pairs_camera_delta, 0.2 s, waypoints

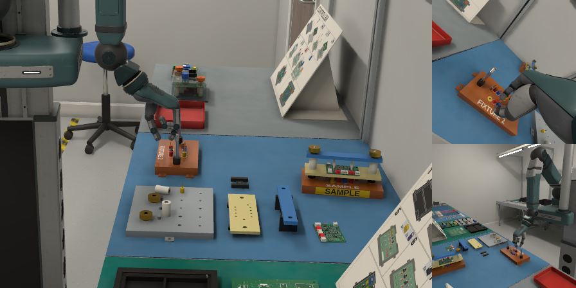R -125 -21 1751, 2 93 36, 100 -1 -2, 8, tips 15 30 124, 15 62 125, 7 43 74. Base. Camera 679, 4 -93 -36

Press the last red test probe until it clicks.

position x=-2 y=+0 z=-1 thumb thumb_x=+0 thumb_y=+0 thumb_z=+0 index index_x=+0 index_y=+1 index_z=+0 middle middle_x=+0 middle_y=+0 middle_z=+0 | base forward=+0 left=+0 turn_left=+0.0
